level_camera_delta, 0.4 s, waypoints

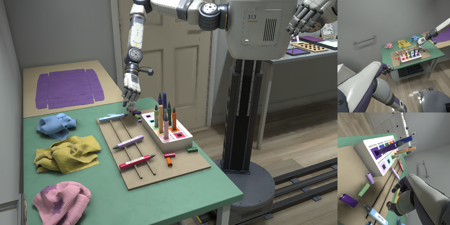R -183 566 1190, -43 86 -25, 47 -2 -88, 16, tips 15 25 124, 16 68 126, 6 43 74, -10 40 66, -21 39 59. L 459 203 1066, -14 94 32, 85 -6 53, 96, tips 15 12 123, 21 -106 124, 4 -106 125, -13 -107 122, -28 -104 102. Base. Camera 1456, 0 45 89, 100 0 0

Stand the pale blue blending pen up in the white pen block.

R467534534511504484501t500500500i500500500m500500500l500500500 L500500500500500500500 B500500500
